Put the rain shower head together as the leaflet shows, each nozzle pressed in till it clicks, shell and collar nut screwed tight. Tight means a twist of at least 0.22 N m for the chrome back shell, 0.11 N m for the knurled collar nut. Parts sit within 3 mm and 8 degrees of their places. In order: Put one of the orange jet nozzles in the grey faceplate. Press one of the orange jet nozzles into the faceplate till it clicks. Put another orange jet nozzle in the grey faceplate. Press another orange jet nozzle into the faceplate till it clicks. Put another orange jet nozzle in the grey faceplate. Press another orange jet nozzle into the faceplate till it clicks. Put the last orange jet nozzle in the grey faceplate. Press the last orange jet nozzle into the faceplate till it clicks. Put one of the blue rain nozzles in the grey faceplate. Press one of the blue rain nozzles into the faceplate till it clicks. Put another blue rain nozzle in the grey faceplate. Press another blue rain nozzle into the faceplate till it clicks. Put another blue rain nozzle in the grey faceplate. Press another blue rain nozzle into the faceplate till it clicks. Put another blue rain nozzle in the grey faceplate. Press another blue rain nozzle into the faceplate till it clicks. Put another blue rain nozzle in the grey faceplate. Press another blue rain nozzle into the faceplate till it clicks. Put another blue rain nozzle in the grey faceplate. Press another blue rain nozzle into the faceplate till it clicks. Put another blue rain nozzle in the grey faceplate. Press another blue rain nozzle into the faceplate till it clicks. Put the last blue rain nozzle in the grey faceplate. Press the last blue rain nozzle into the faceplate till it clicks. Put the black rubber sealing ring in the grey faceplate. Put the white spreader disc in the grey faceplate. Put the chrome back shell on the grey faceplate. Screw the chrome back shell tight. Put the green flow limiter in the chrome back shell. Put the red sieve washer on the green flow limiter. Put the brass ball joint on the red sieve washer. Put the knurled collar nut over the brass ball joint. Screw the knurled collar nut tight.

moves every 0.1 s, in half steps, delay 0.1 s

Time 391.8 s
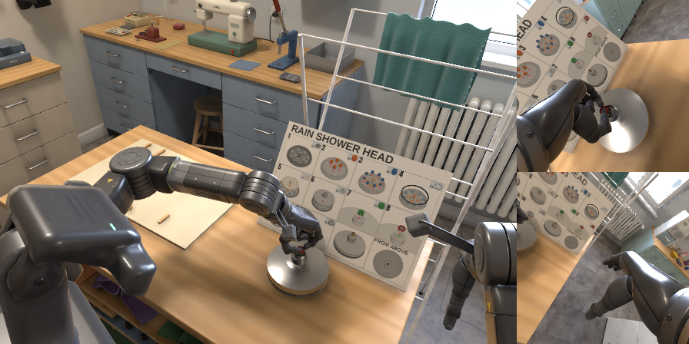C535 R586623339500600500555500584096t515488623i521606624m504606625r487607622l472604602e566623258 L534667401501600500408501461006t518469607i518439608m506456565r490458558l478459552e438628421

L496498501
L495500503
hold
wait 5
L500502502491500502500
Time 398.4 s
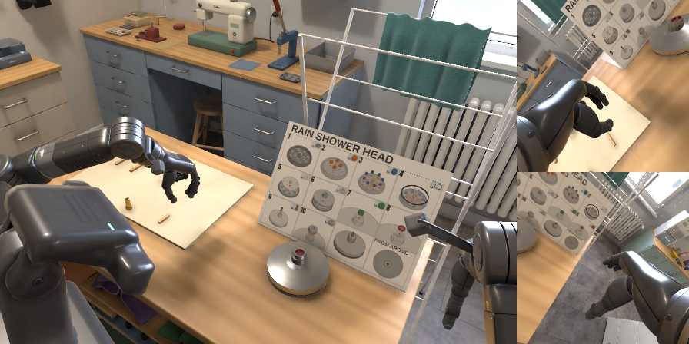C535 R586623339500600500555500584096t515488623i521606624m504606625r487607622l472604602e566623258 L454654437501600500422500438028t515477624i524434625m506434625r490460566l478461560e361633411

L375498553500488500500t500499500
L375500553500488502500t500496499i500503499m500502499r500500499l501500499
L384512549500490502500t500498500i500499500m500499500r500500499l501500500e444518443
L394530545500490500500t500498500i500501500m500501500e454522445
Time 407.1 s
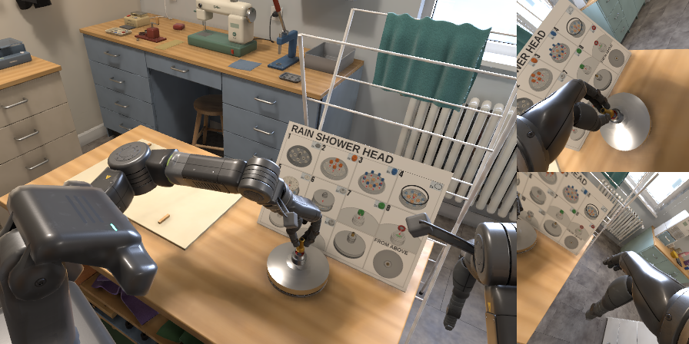C535 R586623339500600500555500584096t515488623i521606624m504606625r487607622l472604602e566623258 L534660400503600500408503461007t514465624i523443625m506443625r490458558l478459553e437625421

L498508500
L498508500
hold
L496502499
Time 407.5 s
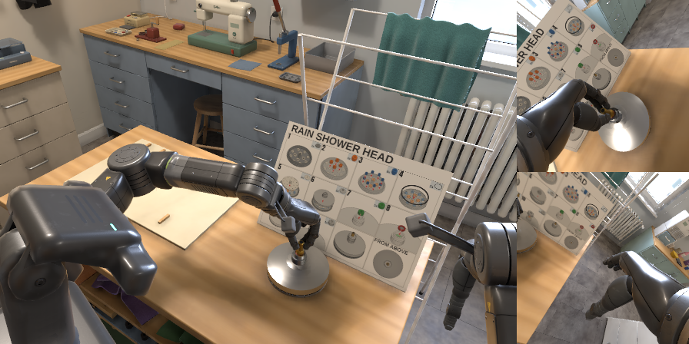C535 R586623339500600500555500584096t515488623i521606624m504606625r487607622l472604602e566623258 L534662400503600500408503460007t514465624i523443625m506443625r490458558l478459553e437626421

hold
hold
L498498501
hold
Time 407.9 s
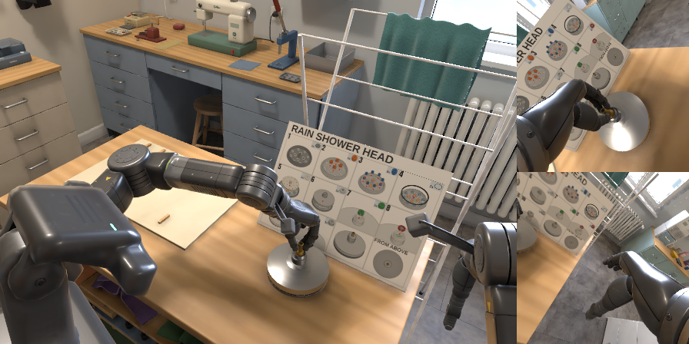C535 R586623339500600500555500584096t515488623i521606624m504606625r487607622l472604602e566623258 L534662400503600500408503460007t514465624i523443625m506443625r490458558l478459553e437627421

Lt500496499m500502499
Lt500499500i500501500m500501500
Lt500501500i500499500m500499500
Lt500501500i500498500m500499500
Lt500502500i500498500m500498500
Lt500503500i500497500m500497500
Lt500505500i500494500m500494500r500500501l500500501
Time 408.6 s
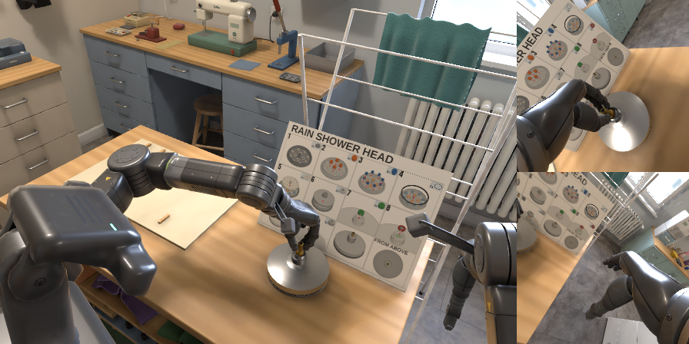C535 R586623339500600500555500584096t515488623i521606624m504606625r487607622l472604602e566623258 L534662400503600500408503460011t514467625i523441626m506441626r490458558l478459553e437627421

Lt501510500i500489500m500489500r500501504l500500502
Lt501514500i500485500m500485500r500501504l500500503
Lt501514500i500485500m500485500r500500504l500500503
Lr499500503
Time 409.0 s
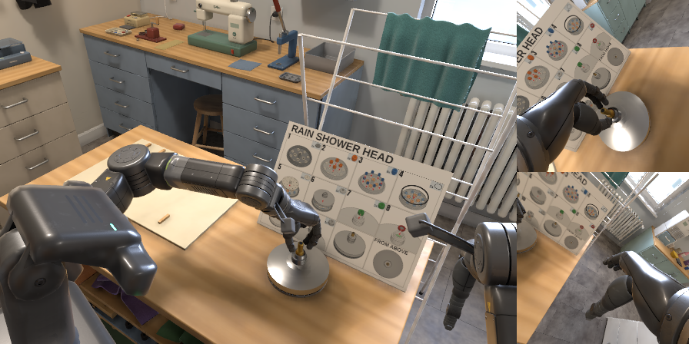C535 R586623339500600500555500584096t515488623i521606624m504606625r487607622l472604602e566623258 L534662400503600500408503460036t515478625i524428626m506428626r490459562l478460556e437627421

Ll500500502
Lr500500502
Lr500500502
Ll501501501
Lr500501501
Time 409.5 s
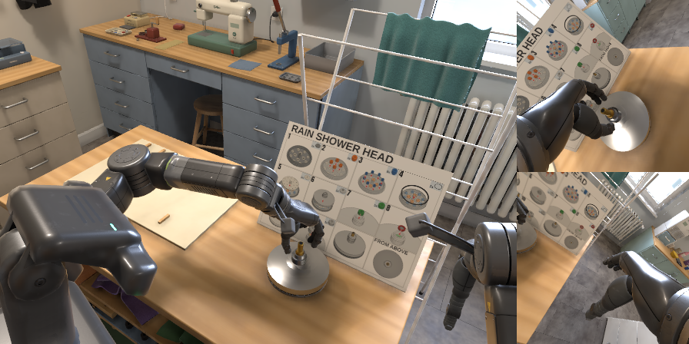C535 R586623339500600500555500584096t515488623i521606624m504606625r487607622l472604602e566623258 L534662400503600500408503460050t515485625i524421626m506421626r490459566l478460559e437627421

L498496500
L498486500500500502500l500501501
L498474500499500506500
L498460500
L493452504500498502500
